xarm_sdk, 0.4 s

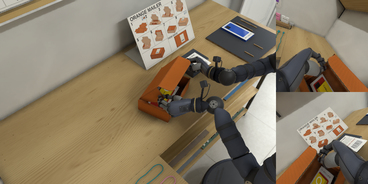R 560 -142 995, 87 33 -37, 36 -93 0, 1, tips 17 41 124, 23 58 126, 6 55 124, -10 43 56, -22 42 51. L 569 74 994, 84 -41 -37, -44 -90 -1, 1, tips 17 -40 124, 23 -56 125, 9 -55 125, -10 -43 56, -22 -42 51. Base. Camera 348 742 1855, 29 -58 -76, -89 -45 0
right.set_servo_cartesian([559.7, -142.1, 994.6, 179.5, -68.6, 21.4])
right.set_gripper_position(6)
right.move_thumb(16.9, 40.7, 123.7)
right.move_index(23.3, 57.8, 126.0)
right.move_middle(5.5, 55.0, 124.2)
right.move_ring(-10.2, 42.8, 55.8)
right.move_little(-21.9, 41.6, 51.1)
left.set_servo_cartesian([569.1, 73.7, 994.4, -179.1, -68.6, -26.9])
left.set_gripper_position(7)
left.move_thumb(17.0, -39.6, 124.0)
left.move_index(22.6, -55.5, 125.3)
left.move_middle(9.3, -55.1, 125.2)
left.move_ring(-10.1, -42.6, 56.1)
left.move_little(-21.8, -42.0, 51.3)
base.move(0.0, 0.0, 0.0)

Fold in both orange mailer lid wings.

right.set_servo_cartesian([548.5, -141.8, 960.2, 180.6, -68.0, 22.3])
right.set_gripper_position(3)
right.move_thumb(16.8, 64.9, 112.3)
right.move_index(20.5, 39.9, 118.8)
right.move_middle(5.2, 45.9, 119.6)
right.move_ring(-10.5, 42.7, 55.8)
right.move_little(-21.5, 41.6, 51.3)
left.set_servo_cartesian([558.6, 73.6, 960.5, -180.5, -67.9, -28.3])
left.set_gripper_position(0)
left.move_thumb(19.0, -65.7, 111.6)
left.move_index(20.4, -41.5, 119.6)
left.move_middle(5.2, -40.1, 117.1)
left.move_ring(-10.3, -42.8, 55.8)
left.move_little(-21.2, -41.1, 52.0)
base.move(0.2, -0.1, 0.0)
